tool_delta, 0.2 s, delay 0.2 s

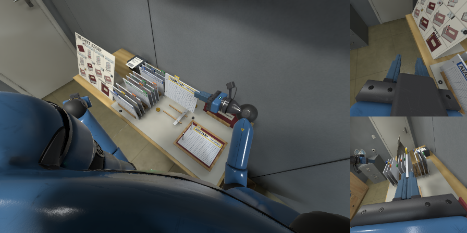R 106 480 403, -77 19 60, 63 17 76, 4. L -484 538 411, -50 58 64, 85 21 48, 36. Base. Head 17 60. Camera 741, 0 86 50, 100 0 0

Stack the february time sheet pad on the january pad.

R459487418506495563496 L500500500 B500500500
